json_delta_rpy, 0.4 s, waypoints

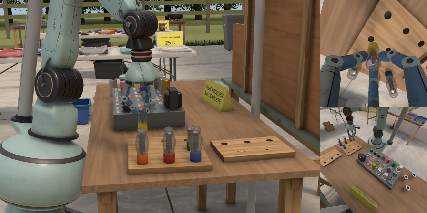R 119 -281 144, 0 0 -100, 93 -37 0, 21, tips 0 -19 145, 16 9 145, -16 9 145. Base. Camera -421 -1279 459, 50 83 -26, 85 -52 -2

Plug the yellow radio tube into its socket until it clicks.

{"arm": {"position": {"x": 69.6, "y": 16.1, "z": 61.8}, "rotation": {"roll": 0.1, "pitch": 0.1, "yaw": 0.3}, "grip": 0.05, "thumb": {"thumb_x": 0.0, "thumb_y": 11.0, "thumb_z": -5.0}, "index": {"index_x": -12.8, "index_y": -8.7, "index_z": -6.9}, "middle": {"middle_x": 13.9, "middle_y": -7.6, "middle_z": -7.3}}, "base": {"forward": 0.1, "left": 0.2, "turn_left": 0.0}}
